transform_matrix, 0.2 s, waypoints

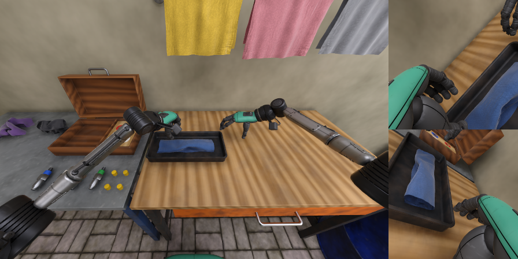R 618 -192 875, 10 24 -97, 31 92 25, 96, tips 15 -12 123, 21 106 124, 4 106 125, -12 106 122, -27 101 104. L 556 85 935, 24 -9 -97, -91 33 -26, 44, tips 15 -18 124, 21 -76 126, 4 -77 125, -13 -77 121, -28 -78 110. Base. Head 0 34. Camera 138 1 1311, 75 0 -66, 0 -100 0
right matrix: -0.946 0.308 0.098 0.618 0.323 0.917 0.235 -0.192 -0.018 0.254 -0.967 0.875; gripper: 0.096; thumb: 0.015 -0.012 0.123; index: 0.021 0.106 0.124; middle: 0.004 0.106 0.125; ring: -0.012 0.106 0.122; little: -0.027 0.101 0.104
left matrix: -0.340 -0.909 0.240 0.556 -0.940 0.327 -0.094 0.085 0.007 -0.257 -0.966 0.935; gripper: 0.044; thumb: 0.015 -0.018 0.124; index: 0.021 -0.076 0.126; middle: 0.004 -0.077 0.125; ring: -0.013 -0.077 0.121; little: -0.028 -0.078 0.110
base: 0.000 0.000 0.000
head: -0.001 0.601

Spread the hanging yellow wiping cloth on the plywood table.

right matrix: -0.946 0.308 0.097 0.619 0.323 0.917 0.236 -0.193 -0.016 0.255 -0.967 0.874; ring: -0.012 0.107 0.122; little: -0.028 0.104 0.102
left matrix: -0.340 -0.910 0.238 0.558 -0.940 0.327 -0.094 0.085 0.007 -0.256 -0.967 0.934
base: 0.016 -0.006 0.001
